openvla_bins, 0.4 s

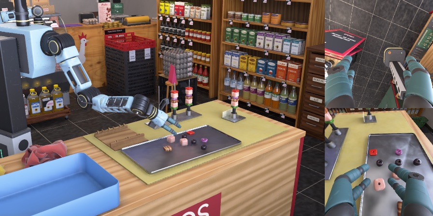R 47 88 1715, 64 46 61, 55 29 -79, 40, tips 19 -28 131, 19 28 131, -19 29 131, -19 -28 131. L -755 -379 2353, 0 94 34, 84 19 -52, 112, tips 19 66 131, 19 -66 131, -19 -66 131, -19 66 131. Base. Camera 751, 0 -94 -34

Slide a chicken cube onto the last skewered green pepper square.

127 148 135 128 122 127 91 128 128 128 128 128 128 128 128 128 128 128 128 128 128 128 128 128 128 255 128 128 128 128 128 128 128 128 128 128 128 128 128 128 128
